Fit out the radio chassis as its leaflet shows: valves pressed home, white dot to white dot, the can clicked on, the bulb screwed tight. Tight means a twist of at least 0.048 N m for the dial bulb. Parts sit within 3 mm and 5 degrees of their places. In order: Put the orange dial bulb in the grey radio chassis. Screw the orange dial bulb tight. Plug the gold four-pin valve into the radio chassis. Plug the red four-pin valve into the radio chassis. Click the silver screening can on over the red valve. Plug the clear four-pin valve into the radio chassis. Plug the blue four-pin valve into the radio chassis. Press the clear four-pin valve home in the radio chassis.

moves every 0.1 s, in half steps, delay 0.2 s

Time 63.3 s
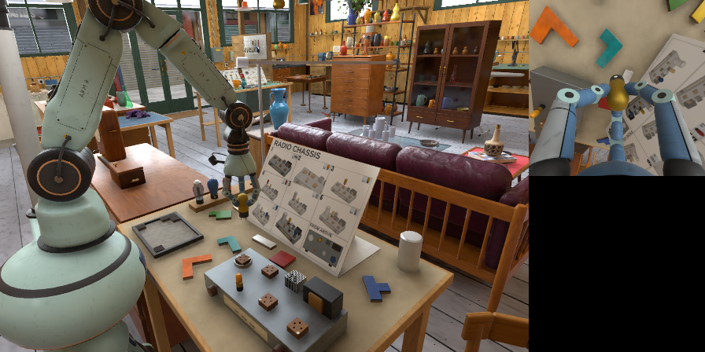C523 R480602458500600500586500550024t500480645i518510646m483510646e423475440

R544500380497592497500
R544500383498590499500
R544500383498590499500
R541500390497582500500
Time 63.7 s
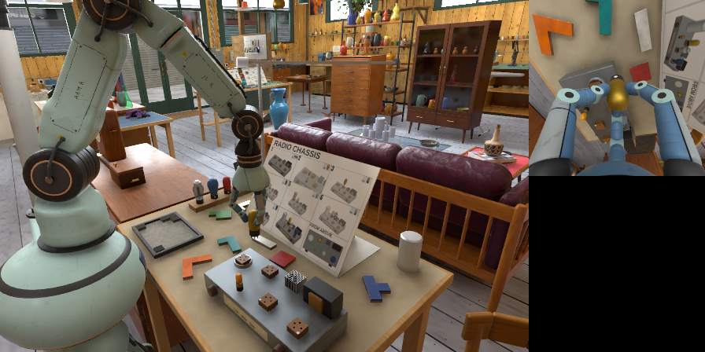C523 R489602432500600500599499484024t500480645i518510646m483510646e427476430

R532500417496562499500
R521500444496542499500
R511500475498520499500
Rt500517492i476485485m522488487
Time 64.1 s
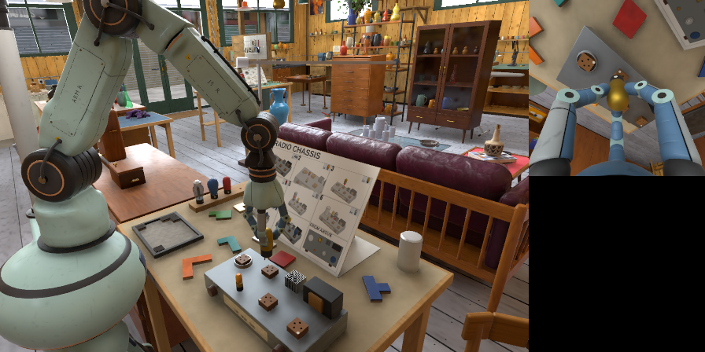C523 R496602411500600499577499436024t500480645i518510646m483510646e433479421

R501500498498500499500t500515493i478486487m520489488
hold
hold
R502514501503496500500
